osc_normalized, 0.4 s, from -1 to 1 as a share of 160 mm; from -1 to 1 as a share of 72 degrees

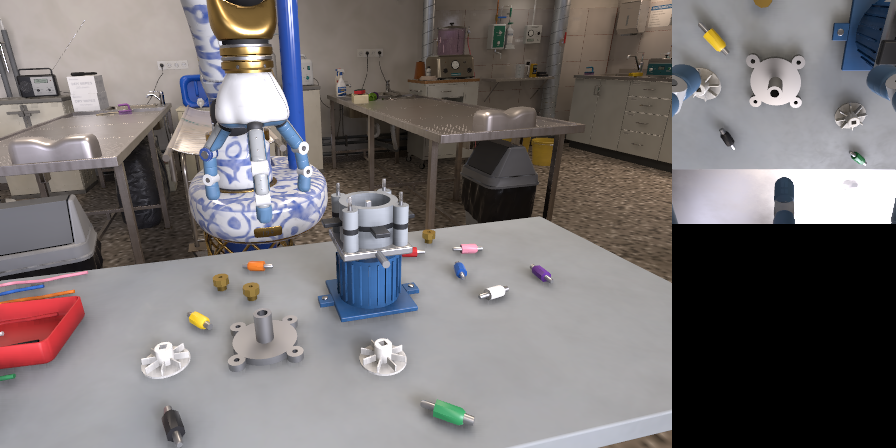R 547 16 1001, 0 0 -100, 52 86 0, 124, tips 0 -70 147, 61 35 147, -60 35 147. Base. Camera 1085 -8 1160, -91 21 -36, 23 97 -3

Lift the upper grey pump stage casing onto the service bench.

[-0.076, 0.235, 0.056, 0.000, 0.000, 0.000, -0.75, 0.000, 0.000, 0.000, 0.000, 0.000, 0.000, 0.000, 0.000, 0.000, 0.000, 0.000, 0.000]
